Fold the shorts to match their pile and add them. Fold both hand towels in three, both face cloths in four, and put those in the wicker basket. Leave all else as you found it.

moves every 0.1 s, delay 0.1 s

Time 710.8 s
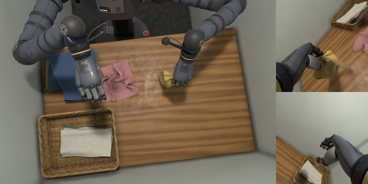C584 R469672268514587452524450417040t515519624i521574626m504574626r488575622l473576609e392691307 L544727290499600495521505598007t518460622i520437626m504439625r488443622l472441609e606708366

hold
hold
hold
hold
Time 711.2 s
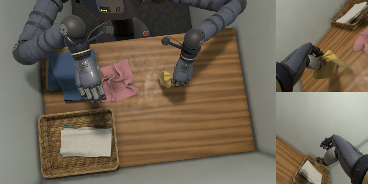C584 R469672268514587452524450417040t515519624i521574626m504574626r488575622l473576609e392691307 L544727290499600495521505598007t518460622i520437626m504439625r488443622l472441609e606708366

hold
hold
hold
L499506499
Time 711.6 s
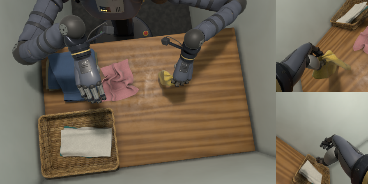C584 R469672268514587452524450417040t515519624i521574626m504574626r488575622l473576609e392691307 L544727290499600495521505598007t518460622i520437626m504439625r488443622l472441609e606708366

L498513497501501500500
L496519492501502500500
L493523487501503500500
L492523483m500503499
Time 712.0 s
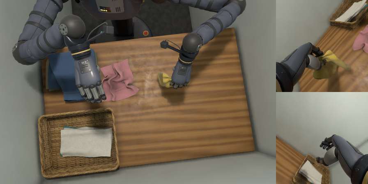C584 R469672268514587452524450417040t515519624i521574626m504574626r488575622l473576609e392691307 L542733288499600496522504597007t519460622i520437626m504439625r488443622l472441609e606709365

L493521480501501500500
L493518477501500499500
L494516475501500499500l501501500
L494514474501500500500e491508478
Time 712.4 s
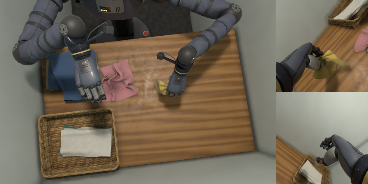C584 R469672268514587452524450417040t515519624i521574626m504574626r488575622l473576609e392691307 L539742279500600498524502597007t519460622i520437626m504439625r488443622l472441609e604714357

L494513474501500500500e490506478
L494513474
L494514475
L494515475500500500500
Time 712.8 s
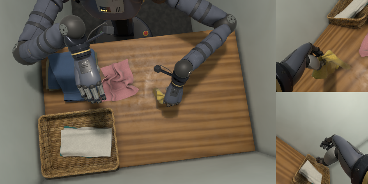C584 R469672268514587452524450417040t515519624i521574626m504574626r488575622l473576609e392691307 L537748267500600500524500597007t518460622i520437626m504440625r488443622l473442609e599717348

L494515475
L494516475
L494516475
L493516476
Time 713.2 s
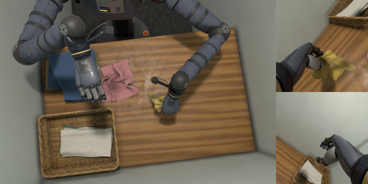C584 R469672268514587452524450417040t515519624i521574626m504574626r488575622l473576609e392691307 L534755256500600500524500597007t518460622i520437626m504440625r488443622l473442609e594721340

L494516476
L494517476
L494518477
L494519478
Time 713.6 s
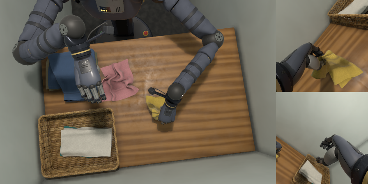C584 R469672268514587452524450417040t515519624i521574626m504574626r488575622l473576609e392691307 L531763246500600500524500597007t518460622i520437626m504440625r488443622l473442609e588725333

L495518479
L496516484
L497512489
L499506494
